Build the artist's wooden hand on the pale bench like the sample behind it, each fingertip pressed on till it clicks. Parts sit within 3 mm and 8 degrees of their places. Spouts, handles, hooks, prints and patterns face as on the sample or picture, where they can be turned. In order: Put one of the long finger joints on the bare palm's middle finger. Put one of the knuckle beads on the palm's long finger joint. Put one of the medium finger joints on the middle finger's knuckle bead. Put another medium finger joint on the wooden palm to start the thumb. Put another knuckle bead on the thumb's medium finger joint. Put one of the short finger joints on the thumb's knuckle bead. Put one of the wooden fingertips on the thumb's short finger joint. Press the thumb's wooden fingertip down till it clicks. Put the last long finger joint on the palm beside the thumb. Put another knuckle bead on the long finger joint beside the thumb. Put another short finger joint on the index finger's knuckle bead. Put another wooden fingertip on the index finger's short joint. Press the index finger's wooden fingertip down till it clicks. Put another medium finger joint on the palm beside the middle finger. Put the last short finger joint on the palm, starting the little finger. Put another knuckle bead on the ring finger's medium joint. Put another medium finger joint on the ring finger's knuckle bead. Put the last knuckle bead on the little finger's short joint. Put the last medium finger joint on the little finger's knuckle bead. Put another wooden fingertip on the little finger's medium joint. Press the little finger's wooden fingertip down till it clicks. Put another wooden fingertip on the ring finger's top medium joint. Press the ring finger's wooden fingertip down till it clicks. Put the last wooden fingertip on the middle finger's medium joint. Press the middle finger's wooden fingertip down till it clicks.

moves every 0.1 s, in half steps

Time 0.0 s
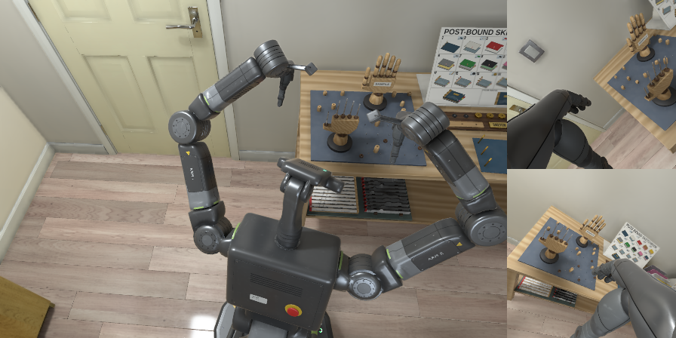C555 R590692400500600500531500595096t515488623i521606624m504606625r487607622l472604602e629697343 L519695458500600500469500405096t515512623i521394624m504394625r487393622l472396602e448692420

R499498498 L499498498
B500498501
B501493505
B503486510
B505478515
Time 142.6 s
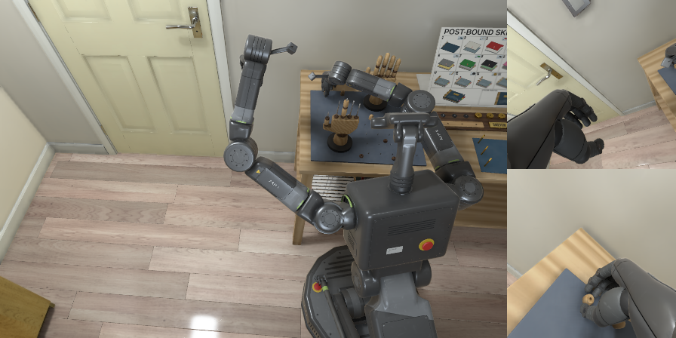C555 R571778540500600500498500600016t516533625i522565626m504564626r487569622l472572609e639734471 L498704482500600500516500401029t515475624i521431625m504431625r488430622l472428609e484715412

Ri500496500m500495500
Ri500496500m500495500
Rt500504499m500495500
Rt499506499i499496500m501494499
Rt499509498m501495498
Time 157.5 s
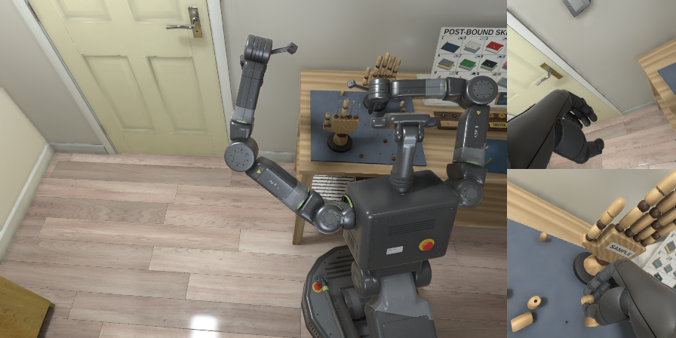C555 R608764501500600500546500589009t513535625i521559627m504558627r487570622l472572610e676711463 L499704482500600500516500401029t515475624i521431625m504431625r488430622l472428609e484715412

R424424482500488500500
R415432479500486500500
R408436478500486500500
R409440477500486500500e416474485
R408440476501486502500e418474479
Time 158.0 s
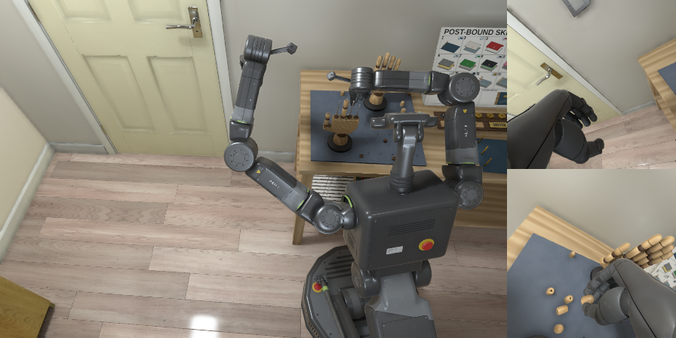C555 R585747496501600499535500594009t513535625i521559627m504558627r487570622l472572610e657704460 L498704482500600500516500401029t515475624i521431625m504431625r488430622l472428609e484715412

R410442470501484502500
R411444465501484502500
R415444457500484500500
R427444442501480502500
R446446430501478502500
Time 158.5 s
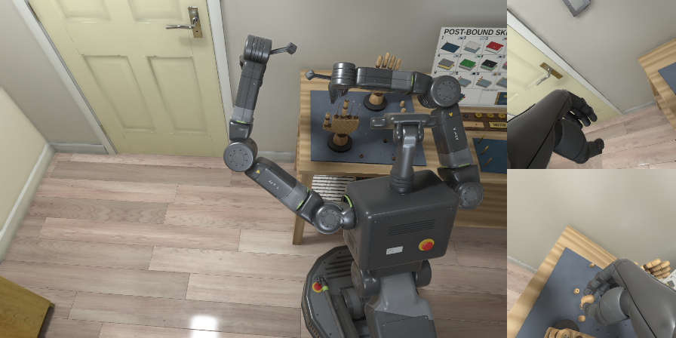C555 R564733485500600500520500598009t513535625i521559627m504558627r487570622l472572610e638699452 L498704482500600500516500401029t515475624i521431625m504431625r488430622l472428609e484715412

R467458426501480502500
R482474431500482500500
R493494452500488500500
R500504474
R503506491498498501500
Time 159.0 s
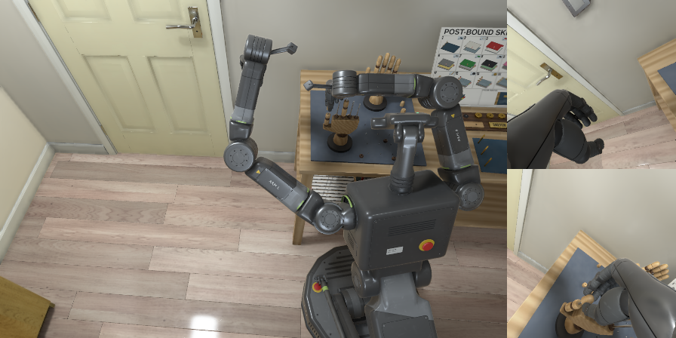C555 R560729473500600500509500600009t513535625i521559627m504558627r487570622l472572610e636695448 L498704482500600500516500401029t515475624i521431625m504431625r488430622l472428609e484715412

hold
hold
hold
R502502499
R502508499
R503510498
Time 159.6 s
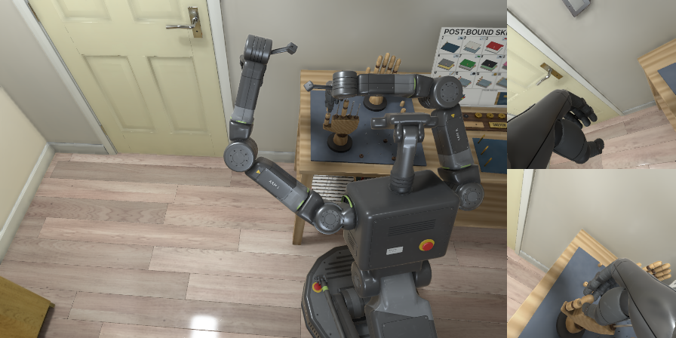C555 R560731473500600499509501600009t513535625i521559627m504558627r487570622l472572610e636696449 L498704482500600500516500401029t515475624i521431625m504431625r488430622l472428609e484715412

R503508498
R503508498
R503508498
R503506498
hold
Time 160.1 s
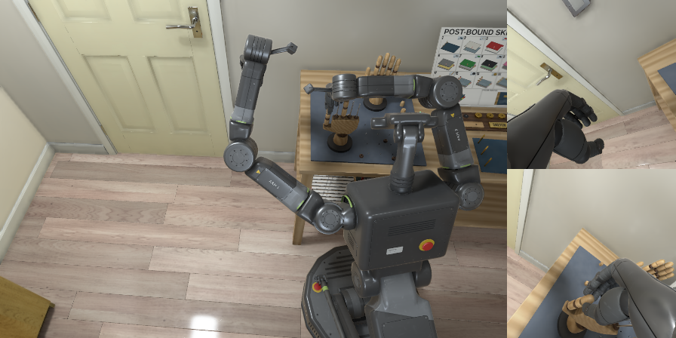C555 R560733473500600500509500600009t513535625i521559627m504558627r487570622l472572610e637696450 L498704482500600500516500401029t515475624i521431625m504431625r488430622l472428609e484715412

hold
hold
R502506499
R502510499
hold
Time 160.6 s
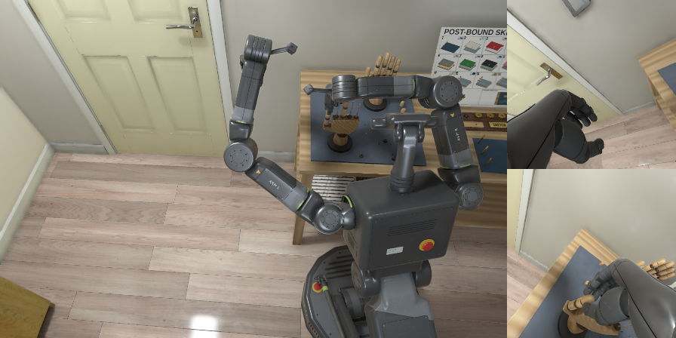C555 R560734473500600500509500600009t513535625i521559627m504558627r487570622l472572610e637697450 L498704482500600500516500401029t515475624i521431625m504431625r488430622l472428609e484715412

hold
R502504496
hold
Rt499502499i500497499m500496498
Rt500501500i500499500m500498500
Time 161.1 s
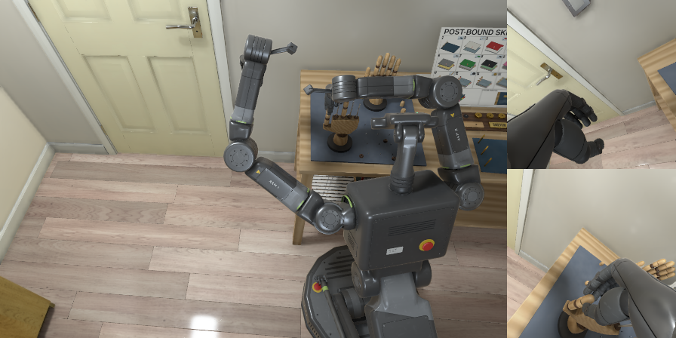C555 R560734473500600500509500600010t513534625i521559627m503558627r487570622l472572610e637697450 L498704482500600500516500401029t515475624i521431625m504431625r488430622l472428609e484715412

Rt500499500i500501500m500501500r500501500l500501500
R502500496m500502500r500502500l500502500
Rt500499500i500502500m500502500r500503500l500503500
Rt500498500i500502500m500502500r500503500l500503500
Rt501495499i499506499m501506499r500505500l500505500
R502498499t502493499i499507498m501509498r500507500l500507500
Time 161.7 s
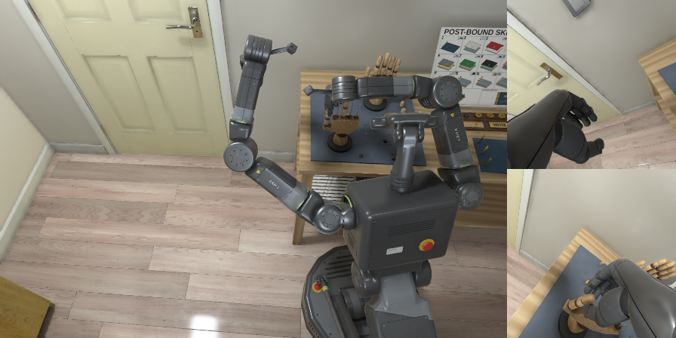C555 R560734473500600499509501600017t513531625i521563627m503562627r487574622l472576610e637697450 L498704482500600500516500401029t515475624i521431625m504431625r488430622l472428609e484715412

Rt502496500i500504499m501506499r500504500l500505500
Rm500502500r501500500l500501500
R503496498t501500500i500499500m500499500r500497500l500497500
R503486498r500496500l500496500
R503474498500498500500r500496500l500496500
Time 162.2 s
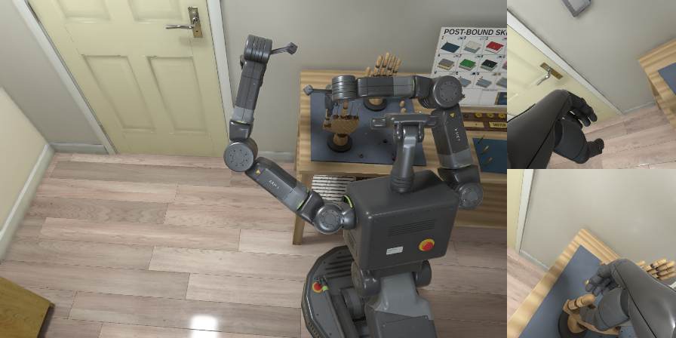C555 R560734473500600499509501600025t515527624i521567626m504567626r487575622l472578610e637696450 L498704482500600500516500401029t515475624i521431625m504431625r488430622l472428609e484715412

R503476498500488500500m500499500r500496500l500496500
R503484498500478500500r500496500l500496500
R503488498501472502500r500495500l500495500
R503490498501472502500r500495500l500495500
R503494498503482501500
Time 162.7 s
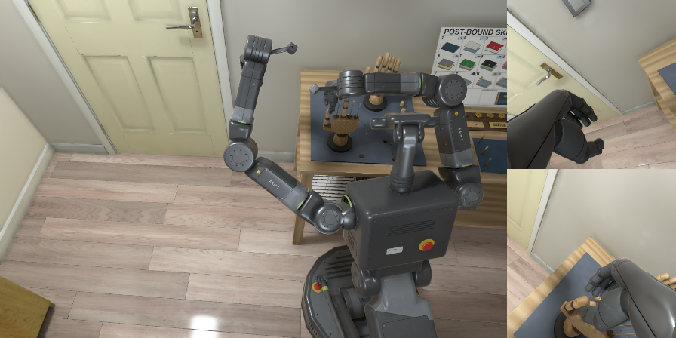C555 R560730472500600500491500600025t515527624i521567626m504566626r487568622l472571610e641696451 L499704482500600500516500401029t515475624i521431625m504431625r488430622l472428609e484715412

R502496499
R501496497500498500500
hold
hold
Rt501507500i500496500m500496500
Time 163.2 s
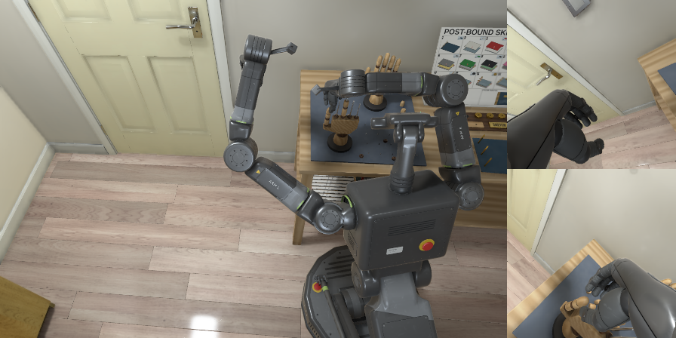C555 R560729472500600500488500599025t515527624i521567626m504566626r487567622l472569610e641696452 L498704482500600500516500401029t515475624i521431625m504431625r488430622l472428609e484715412

Rt500507500i501496500
Rt500508500i501496500m499496500
Rt501508500i501496500m500495500
Rt501507500i500496500m500495500
Rt501505499i500496500m500495499
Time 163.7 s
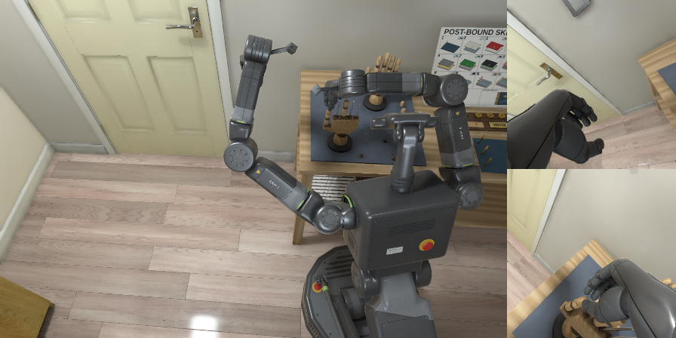C555 R560729473500600500488500599005t516539624i522560626m504558626r487567622l472569610e641696452 L498704482500600500516500401029t515475624i521431625m504431625r488430622l472428609e484715412

Ri499496500m500494498
Ri499495499m500494498
Ri499494499
hold
Ri500497499
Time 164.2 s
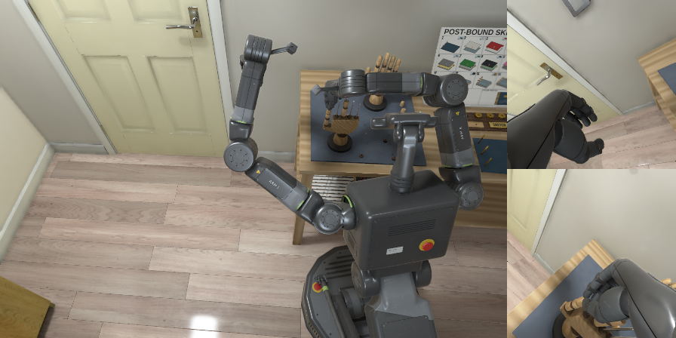C555 R560729472500600500488500599000t516541624i521553625m504552623r487567622l472569610e641696452 L498704482500600500516500401029t515475624i521431625m504431625r488430622l472428609e484715412

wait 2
R503500498t500501500
R502502496
R503506498
R502508499
R502512499
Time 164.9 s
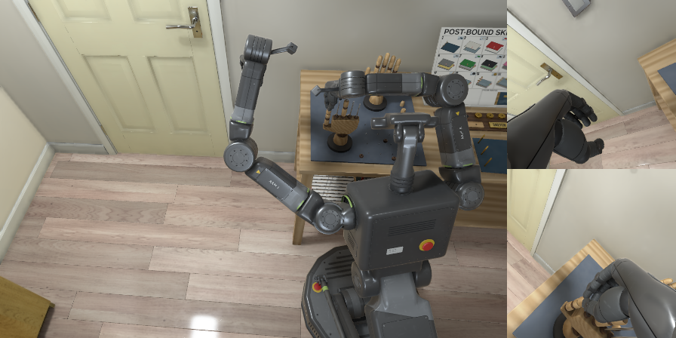C555 R560730472500600500488499599000t516540624i521552624m504551623r487567622l472569610e642697452 L498704482500600500516500401029t515475624i521431625m504431625r488430622l472428609e484715412

R501520497m501501501
R502528499m501504502
R502528499m501507504
R503524498t498503500
Rt497504499m499507504
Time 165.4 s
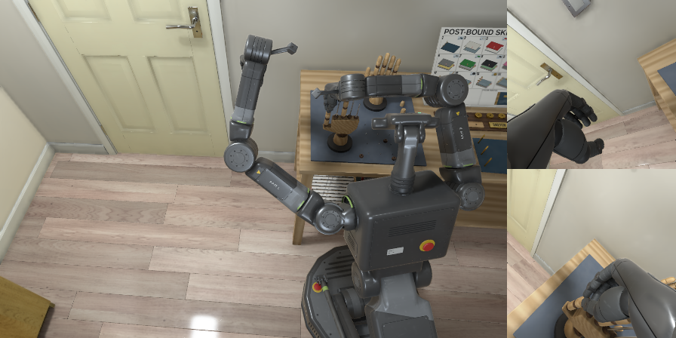C555 R560732472499600501488499599000t517540624i521554625m505549621r487567622l472569610e642698453 L499704482500600500516500401029t515475624i521431625m504431625r488430622l472428609e484715412

R502524499t496505499m499507504
Rt496505498
Rt495505498m498507504
hold
hold
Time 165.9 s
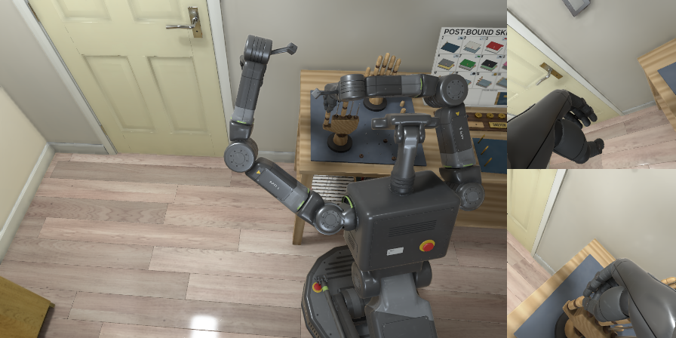C555 R560733472499600501488499599000t516542624i521556625m504550621r487567622l472569610e642698453 L498704482500600500516500401029t515475624i521431625m504431625r488430622l472428609e484715412

hold
hold
hold
hold
hold
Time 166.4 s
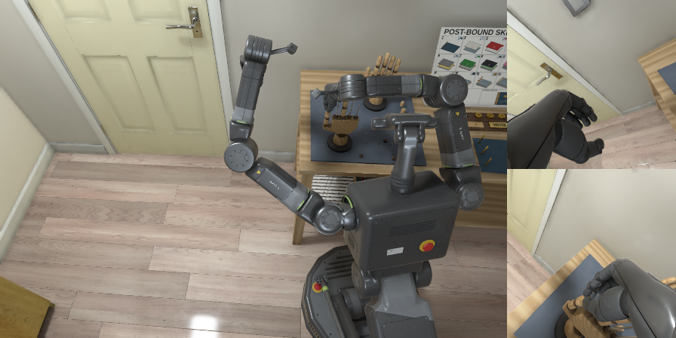C555 R560733472499600501488499599000t516542623i521556625m503550621r487567622l472569610e642698453 L498704482500600500516500401029t515475624i521431625m504431625r488430622l472428609e484715412

hold
hold
hold
hold
hold
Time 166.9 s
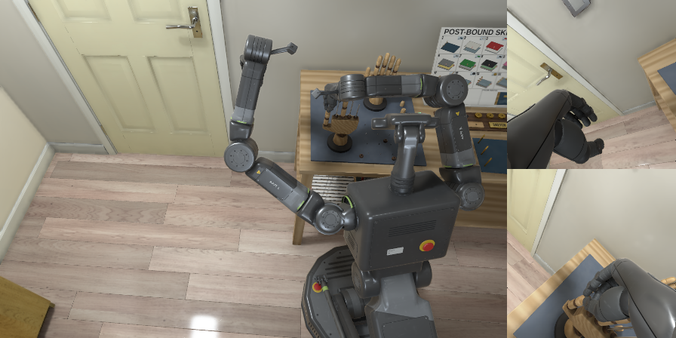C555 R560733472499600501488499599000t516543623i521556626m503550621r487567622l472569610e642698453 L499704482500600500516500401029t515475624i521431625m504431625r488430622l472428609e484715412

hold
R503504501t497499500i499496499m500501501
R504484500t499500500i500499500m500500501
R509452499t500499500i500501500m500501500
R518422495r500502500l500502500e506466468
R537414491500498500500t500492500i500507500m500509501r500506500l500506500e524462468
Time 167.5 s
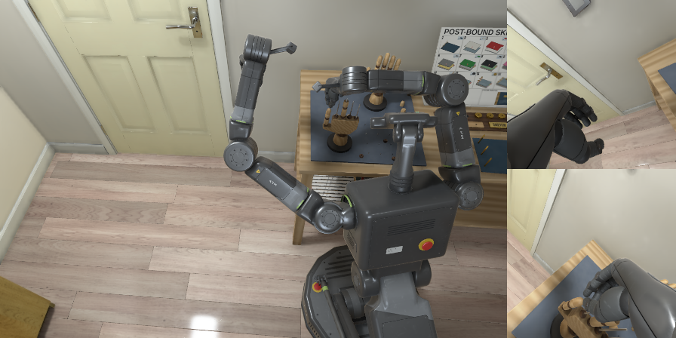C555 R561725473500600500488500599000t516542623i521557626m503551621r487567622l472570610e642694450 L498704482500600500516500401029t515475624i521431625m504431625r488430622l472428609e485715412

R557428492500496500500t500485501i500511500m500516503r500511500l500511500e543472482
R577456501500494500500t500485501i500511500m500515503
R591482508500494500500r500504500l501503499
R597510518498494501500m501503501r500499500l501498499
R599530524500494500500m501501501r500496500l500496500
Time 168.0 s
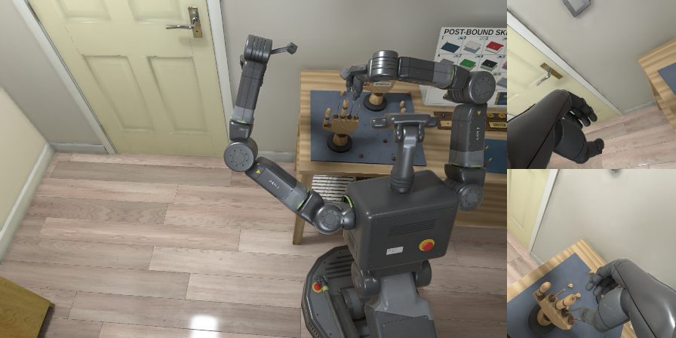C555 R580715473500600500483500599028t515526624i521569625m503568625r487577622l473578609e660692449 L499704482500600500516500401029t515475624i521431625m504431625r488430622l472428609e484715412

R590552530r500496500l500496500
R582566535500498500500r500495500l500496500
R571576537r500496500l500496500e578548521
R566582536r500497500l500497500
R559586533
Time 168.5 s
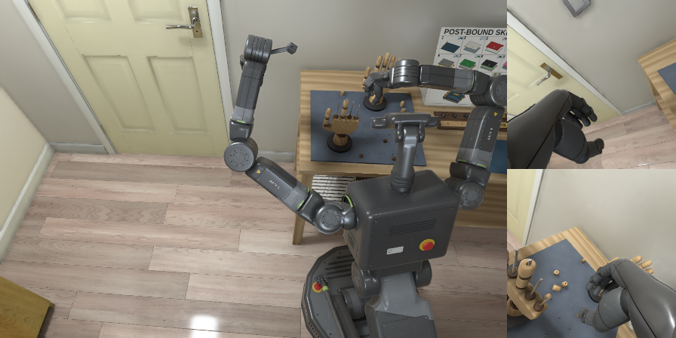C555 R600732482500600500481500598028t515525624i521569626m504568625r487570622l472572609e683703455 L498704482500600500516500401029t515475624i521431625m504431625r488430622l472428609e484715412

R557592533
R554592532
R551592531
R547592529e547554503
R541586523e540548500
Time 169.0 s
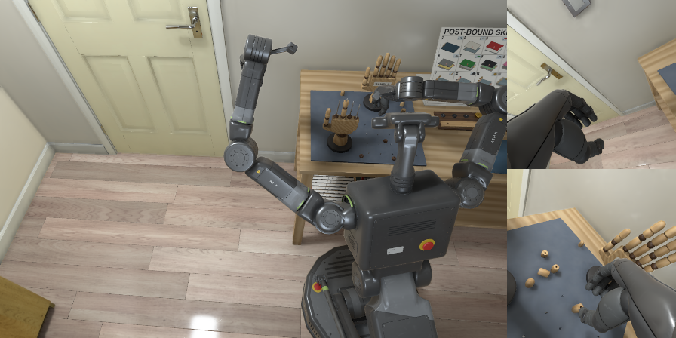C555 R613756491500600500481500598029t515525624i521569626m504568625r487570622l472572609e697718458 L499704482500600500516500401029t515475624i521431625m504431625r488430622l472428609e484715412

R529568515e527538502
R516546506
R508522502
R503508501
hold
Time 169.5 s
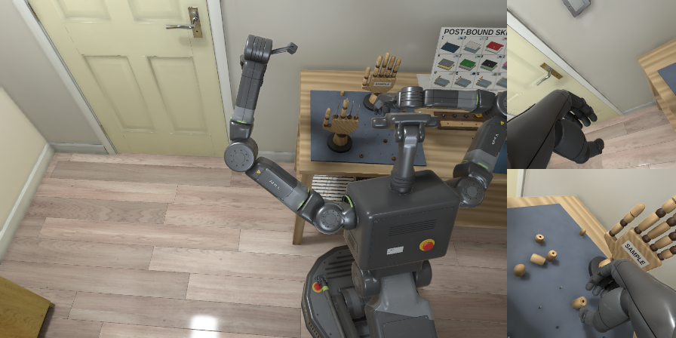C555 R618767493500600500481500598029t515525624i521569626m504568625r487570622l472572609e701724458 L499704482500600500516500401029t515475624i521431625m504431625r488430622l472428609e484715412

hold
hold
hold
R502512499
R502528499
R503538498
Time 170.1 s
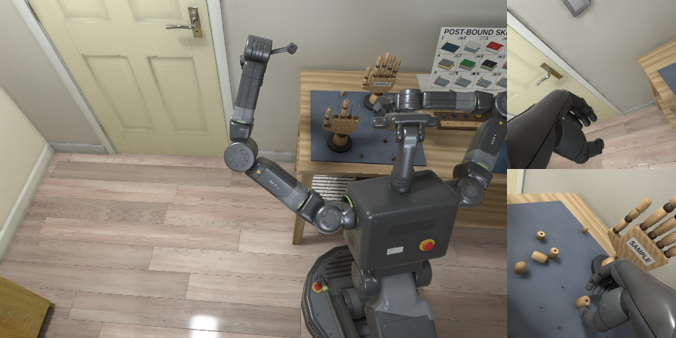C555 R617771493500600500481500598029t515525624i521569626m504568625r487570622l472572609e701725458 L499704482500600500516500401029t515475624i521431625m504431625r488430622l472428609e484715412

R503532498
R501518497
R501506497500500500500
hold
hold
Rt500507500i500496500m500496500
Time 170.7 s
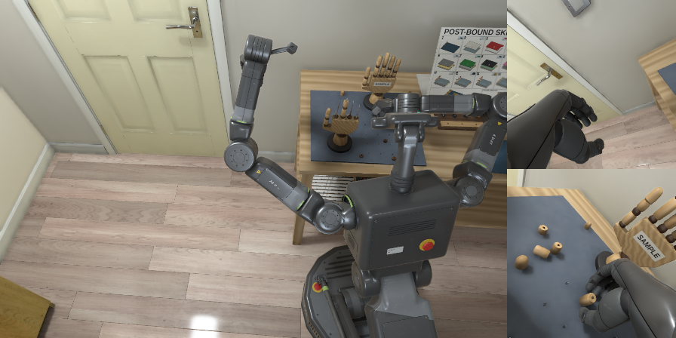C555 R617775493500600500481500598029t515525624i521569626m504568625r487570622l472572609e702727459 L499704482500600500516500401029t515475624i521431625m504431625r488430622l472428609e484715412

Rt500508500
Rt500508500m499496501
Rt501506500i500496500m499496501
Ri500496500m500496500
Rt500503500i500496500m500495500
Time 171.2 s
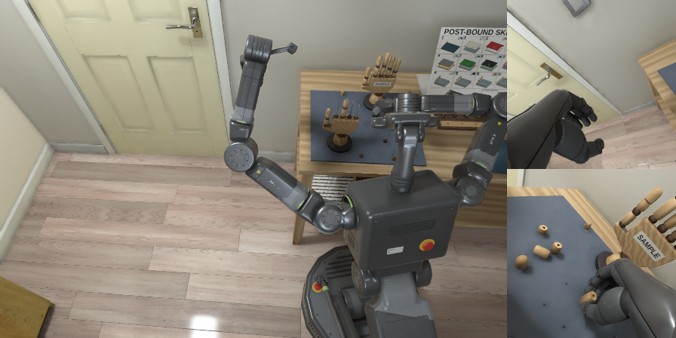C555 R617775493500600500481500598012t516535625i521563626m504561626r487570622l472572609e702727459 L499704482500600500516500401029t515475624i521431625m504431625r488430622l472428609e484715412

Rt500504499i500496500m500495499
Rt500507498m500495499
Rt500508498i500496500m501494499
Rt500509498
Rt499509497m501494498
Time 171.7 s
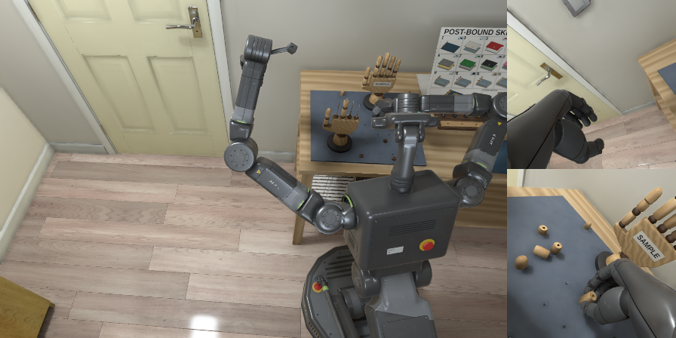C555 R617775493500600500481500598009t516536625i522562627m504558627r487570622l472572609e702727459 L499704482500600500516500401029t515475624i521431625m504431625r488430622l472428609e484715412

Rm501492496
hold
hold
hold
hold
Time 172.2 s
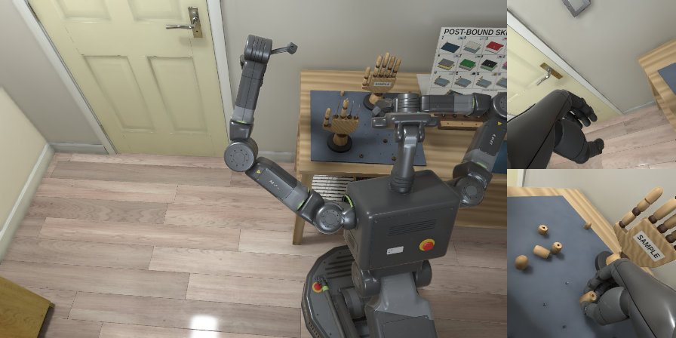C555 R617775493500600500481500598009t516536625i522561627m504557626r487570622l472572609e702727459 L499704482500600500516500401029t515475624i521431625m504431625r488430622l472428609e484715412

Rt498492500i500504500m500504500
Rt498493500m501504500
Rt499493499
Rt498492500i500504500m500504500
Rt498495500i500504500m499504500
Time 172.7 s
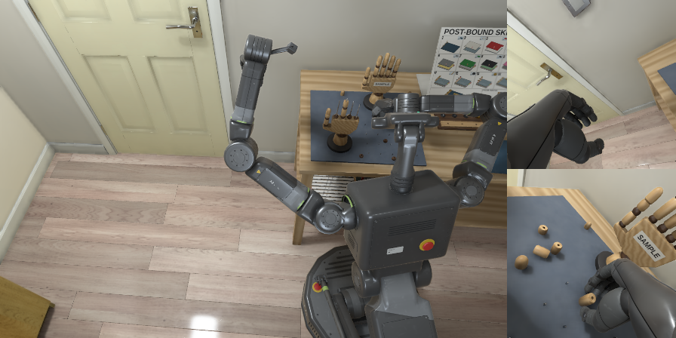C555 R617775493500600500481500598024t514526624i522567627m505562626r487570622l472572609e702727459 L499704482500600500516500401029t515475624i521431625m504431625r488430622l472428609e484715412

Rt498498500m499504499
Ri499502500m499504500
Rm500504500
Ri499501499m500503500
hold
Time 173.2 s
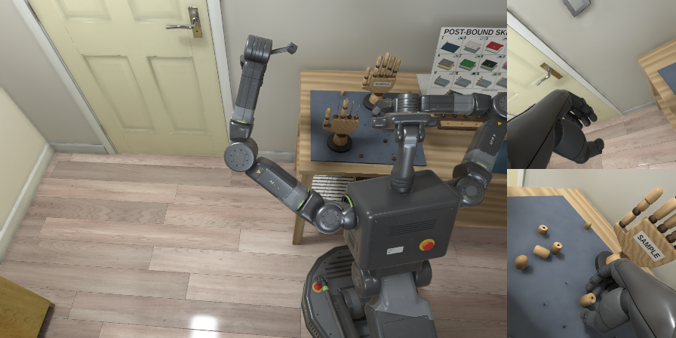C555 R617775493500600500481500598029t512525624i521569626m504568626r487570622l472572609e702727459 L499704482500600500516500401029t515475624i521431625m504431625r488430622l472428609e484715412

Ri500500499
hold
Rt503500501
Rt503500500
Rt502500500
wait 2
Rt500507501i501496501m499496501
hold
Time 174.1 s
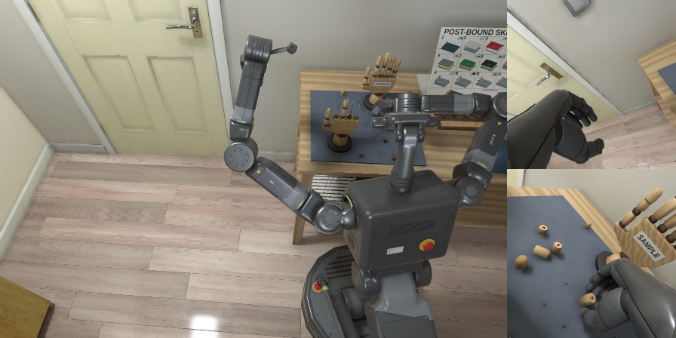C555 R617775493500600500481500598027t515526625i521568626m504568626r487570622l472572609e702727459 L499704482500600500516500401029t515475624i521431625m504431625r488430622l472428609e484715412

Rt501508500m500496501
Rt501507499i500496500m500496500
Ri500496500m500495500
Rm500495499
Rt500505499i500496500m500494499
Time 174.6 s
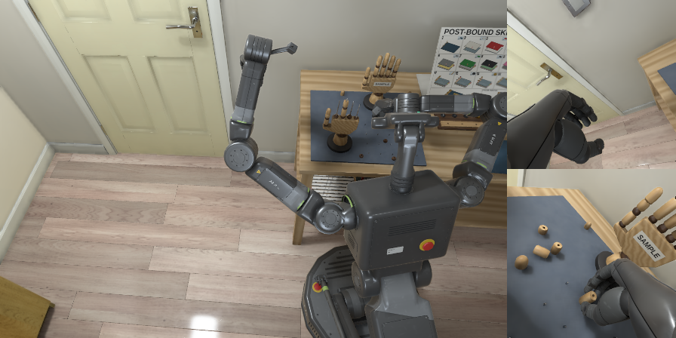C555 R617775493500600500481500598012t516535625i522563627m503560626r487570622l472572609e702727459 L499704482500600500516500401029t515475624i521431625m504431625r488430622l472428609e484715412

Rt500508498i499496500
Rt500510498m501494499
Rt500511497i499494499m501494498
Rm501493497
Rt499508497m501492496
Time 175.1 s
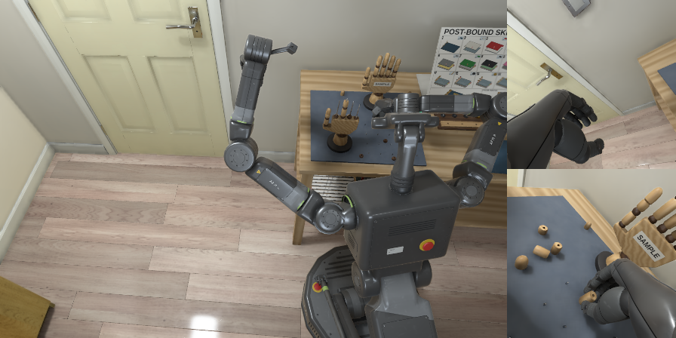C555 R617775493500600500481500598009t516536625i521562628m504558627r487570622l472572609e702727459 L499704482500600500516500401029t515475624i521431625m504431625r488430622l472428609e484715412

hold
hold
hold
hold
hold
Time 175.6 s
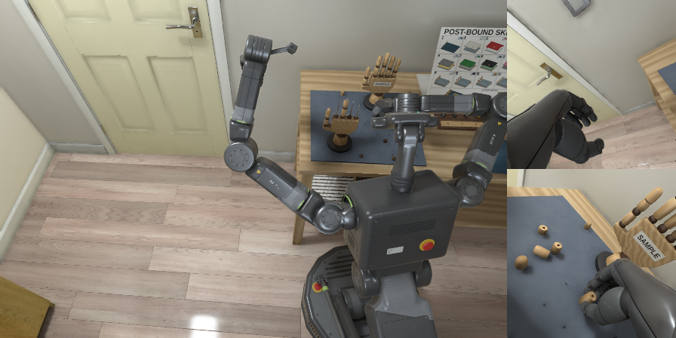C555 R617775493500600500481500598009t516535625i521561627m504557626r487570622l472572609e702727459 L499704482500600500516500401029t515475624i521431625m504431625r488430622l472428609e484715412

hold
hold
R501488497
R501478497
R499456498
R493438497
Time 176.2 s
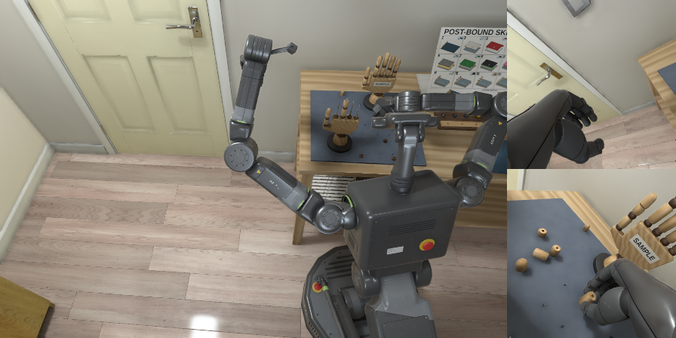C555 R617772493500600500481500598009t516535625i521561627m504557626r487570622l472572609e701726458 L499704482500600500516500401029t515475624i521431625m504431625r488430622l472428609e484715412

R481416493e478456495
R467400490e460444497
R454394487e445440500
R443398485500502500500
R434402483
